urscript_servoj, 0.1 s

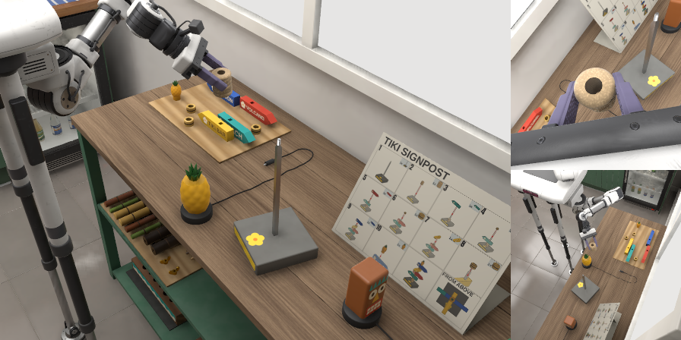R joints -24 120 58 128 96 82 -69, 542 -349 412, 60 -47 -64, -69 -71 -13, 45. Torso joints 676. Base. Camera -100 -1319 1035, 48 63 -61, 80 -60 1
servoj([-0.4131, 2.0908, 1.0144, 2.2300, 1.6832, 1.4233, -1.2050])
rq_move(150)
set_torso([0.676])
set_base([0.000, 0.000, 0.0000])

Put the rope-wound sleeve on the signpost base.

servoj([-0.1283, 2.0945, 1.1152, 2.1233, 1.7680, 1.6252, -1.4281])
rq_move(172)
